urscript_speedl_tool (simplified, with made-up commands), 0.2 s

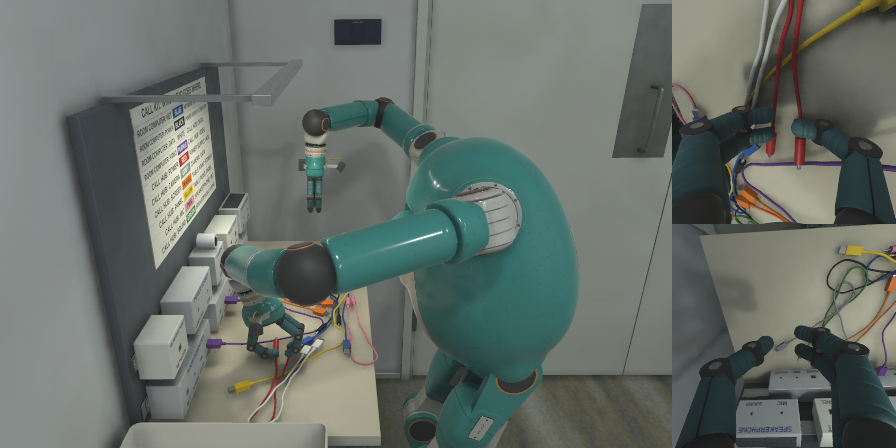R -65 500 1371, -4 100 0, -1 0 -100, 23, tips 0 -20 146, 12 19 146, -12 19 147. L -121 675 913, 34 94 -2, -94 34 6, 16, tips 0 16 129, 12 -17 131, -12 -17 131. Base. Camera 682, 0 38 93, 100 1 0

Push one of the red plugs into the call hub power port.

right: speedl(in_tool([0.000, 0.000, 0.000, 0.00, 0.00, 0.00]), a=5)
right: rq_move(210)
right: set_thumb([0.000, 0.000, 0.000])
right: set_index([0.000, 0.000, 0.000])
right: set_middle([0.000, 0.000, 0.000])
left: speedl(in_tool([-0.005, -0.014, -0.077, -0.51, -0.06, 0.04]), a=5)
left: rq_move(211)
left: set_thumb([0.000, 0.006, 0.001])
left: set_index([0.000, 0.000, 0.000])
left: set_middle([0.000, 0.000, 0.000])
set_base([0.000, 0.000, 0.00])
